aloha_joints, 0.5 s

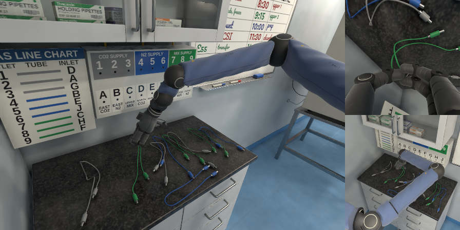R joints 110 41 -117 101 -50 -4 16, 920 -192 145, 43 21 -88, -65 75 -14, 0, tips 0 -7 159, 15 4 160, -15 4 160. Torso joints 684. Base. Camera 412 258 644, 50 -73 -47, -80 -59 7
[1.915, 0.717, -2.043, 1.754, -0.865, -0.069, 0.281, 0.00, 0.000, -0.007, 0.159, 0.015, 0.004, 0.160, -0.015, 0.004, 0.160, 0.684, 0.000, 0.000, 0.000]

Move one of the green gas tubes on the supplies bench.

[1.825, 0.515, -2.164, 1.445, -0.912, -0.098, 0.131, 0.00, 0.000, 0.011, 0.145, 0.015, -0.011, 0.150, -0.015, -0.011, 0.150, 0.683, 0.000, 0.000, -0.001]
